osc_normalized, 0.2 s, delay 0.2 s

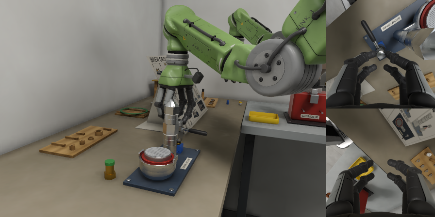R 404 -424 170, 0 0 -100, 90 -43 0, 31, tips 18 -23 146, 18 24 147, -18 24 147, -18 -24 147. L 365 103 101, 0 0 -100, 29 96 0, 18, tips 19 17 147, 18 -17 147, -18 -16 146, -18 15 147. Base. Camera -9 682 287, 57 -79 -22, -81 -59 3

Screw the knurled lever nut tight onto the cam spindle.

[0.000, 0.000, 0.000, 0.000, 0.000, 0.000, 0.50, 0.000, 0.000, 0.000, 0.000, 0.000, 0.000, 0.000, 0.000, 0.000, 0.000, 0.000, 0.000, -0.013, -0.027, 0.000, 0.001, 0.002, -0.456, 1.00, 0.000, 0.007, 0.012, 0.000, -0.017, 0.019, 0.000, -0.018, 0.024, 0.000, 0.024, 0.026, 0.000, 0.000, 0.000]
